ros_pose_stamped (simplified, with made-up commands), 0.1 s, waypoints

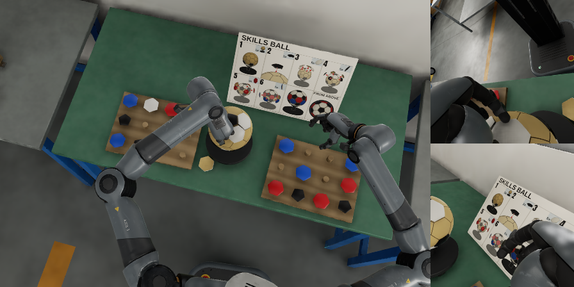R 614 -199 1052, -16 39 -91, 93 37 0, 40, tips 17 7 124, 27 85 125, 6 44 75, -13 40 67. L 595 116 1027, 33 -6 -94, 78 58 24, 20, tips 16 -22 123, 26 -72 125, 6 -45 63, -14 -43 57. Base. Camera 103 66 2334, 32 4 -95, 13 -99 0
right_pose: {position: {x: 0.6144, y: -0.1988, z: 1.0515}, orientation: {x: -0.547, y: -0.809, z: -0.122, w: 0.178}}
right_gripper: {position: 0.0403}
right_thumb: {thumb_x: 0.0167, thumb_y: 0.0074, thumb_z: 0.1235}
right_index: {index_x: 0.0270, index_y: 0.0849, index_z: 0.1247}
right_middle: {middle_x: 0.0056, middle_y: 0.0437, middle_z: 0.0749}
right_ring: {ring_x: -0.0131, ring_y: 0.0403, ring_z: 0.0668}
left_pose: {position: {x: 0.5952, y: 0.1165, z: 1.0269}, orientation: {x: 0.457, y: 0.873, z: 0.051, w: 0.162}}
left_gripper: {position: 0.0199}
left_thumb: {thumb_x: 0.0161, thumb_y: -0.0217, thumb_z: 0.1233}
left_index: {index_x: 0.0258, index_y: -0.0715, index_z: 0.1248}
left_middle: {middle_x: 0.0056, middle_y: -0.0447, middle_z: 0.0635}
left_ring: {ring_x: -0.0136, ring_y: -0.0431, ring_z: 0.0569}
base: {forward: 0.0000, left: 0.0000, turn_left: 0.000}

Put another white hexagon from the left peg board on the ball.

right_pose: {position: {x: 0.6145, y: -0.1990, z: 1.0513}, orientation: {x: -0.547, y: -0.808, z: -0.124, w: 0.181}}
right_gripper: {position: 0.0404}
right_thumb: {thumb_x: 0.0169, thumb_y: 0.0071, thumb_z: 0.1235}
right_index: {index_x: 0.0272, index_y: 0.0850, index_z: 0.1247}
right_middle: {middle_x: 0.0056, middle_y: 0.0438, middle_z: 0.0747}
right_ring: {ring_x: -0.0135, ring_y: 0.0398, ring_z: 0.0660}
left_pose: {position: {x: 0.5954, y: 0.1162, z: 1.0267}, orientation: {x: 0.461, y: 0.872, z: 0.048, w: 0.158}}
left_gripper: {position: 0.0054}
left_thumb: {thumb_x: 0.0171, thumb_y: -0.0227, thumb_z: 0.1233}
left_index: {index_x: 0.0258, index_y: -0.0695, index_z: 0.1248}
left_middle: {middle_x: 0.0056, middle_y: -0.0437, middle_z: 0.0725}
left_ring: {ring_x: -0.0136, ring_y: -0.0421, ring_z: 0.0619}
base: {forward: 0.0000, left: 0.0000, turn_left: -0.001}
